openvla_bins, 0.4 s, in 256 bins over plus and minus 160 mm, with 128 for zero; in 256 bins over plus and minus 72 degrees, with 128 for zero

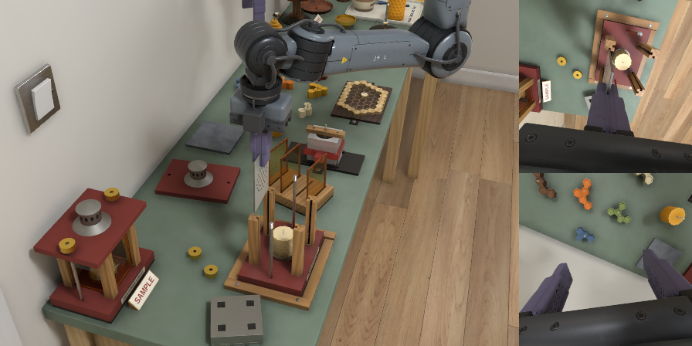R -17 -420 1560, 0 80 60, 29 58 -76, 94. L 3 -29 1066, 0 80 61, 94 20 -27, 2. Base. Camera 869, 0 -80 -60

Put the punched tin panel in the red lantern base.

128 128 128 128 128 128 255 129 131 132 127 128 128 1 128 128 128
